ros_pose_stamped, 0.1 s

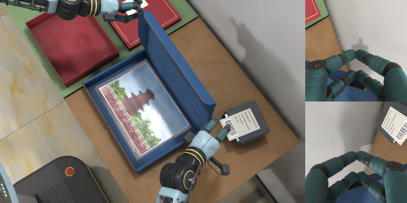R 656 -163 270, 86 27 -42, -41 -13 -91, 0, tips 18 -6 130, 19 7 130, -19 9 131, -19 -5 130. L 659 274 270, 86 -29 -42, 40 -14 91, 0, tips 18 5 130, 19 -8 130, -19 -7 130, -19 7 130. Base. Camera 364 -253 1221, 17 25 -95, 84 -54 1
right_pose: {position: {x: 0.6558, y: -0.1628, z: 0.2700}, orientation: {x: -0.680, y: 0.500, z: -0.317, w: 0.432}}
right_gripper: {position: 0.0000}
right_thumb: {thumb_x: 0.0182, thumb_y: -0.0058, thumb_z: 0.1302}
right_index: {index_x: 0.0186, index_y: 0.0074, index_z: 0.1303}
right_middle: {middle_x: -0.0186, middle_y: 0.0086, middle_z: 0.1305}
right_ring: {ring_x: -0.0186, ring_y: -0.0046, ring_z: 0.1300}
left_pose: {position: {x: 0.6585, y: 0.2736, z: 0.2702}, orientation: {x: 0.685, y: 0.492, z: 0.314, w: 0.436}}
left_gripper: {position: 0.0000}
left_thumb: {thumb_x: 0.0185, thumb_y: 0.0055, thumb_z: 0.1301}
left_index: {index_x: 0.0186, index_y: -0.0076, index_z: 0.1302}
left_middle: {middle_x: -0.0186, middle_y: -0.0067, middle_z: 0.1305}
left_ring: {ring_x: -0.0186, ring_y: 0.0065, ring_z: 0.1303}
base: {forward: 0.0000, left: 0.0000, turn_left: 0.000}

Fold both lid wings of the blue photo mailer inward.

right_pose: {position: {x: 0.6560, y: -0.1544, z: 0.2697}, orientation: {x: -0.682, y: 0.498, z: -0.315, w: 0.433}}
right_thumb: {thumb_x: 0.0182, thumb_y: -0.0038, thumb_z: 0.1301}
right_index: {index_x: 0.0186, index_y: 0.0038, index_z: 0.1286}
right_middle: {middle_x: -0.0186, middle_y: 0.0049, middle_z: 0.1294}
right_ring: {ring_x: -0.0186, ring_y: -0.0020, ring_z: 0.1288}
left_pose: {position: {x: 0.6577, y: 0.2678, z: 0.2698}, orientation: {x: 0.686, y: 0.491, z: 0.314, w: 0.435}}
left_thumb: {thumb_x: 0.0185, thumb_y: 0.0035, thumb_z: 0.1293}
left_index: {index_x: 0.0186, index_y: -0.0038, index_z: 0.1289}
left_middle: {middle_x: -0.0186, middle_y: -0.0036, middle_z: 0.1286}
left_ring: {ring_x: -0.0186, ring_y: 0.0031, ring_z: 0.1285}
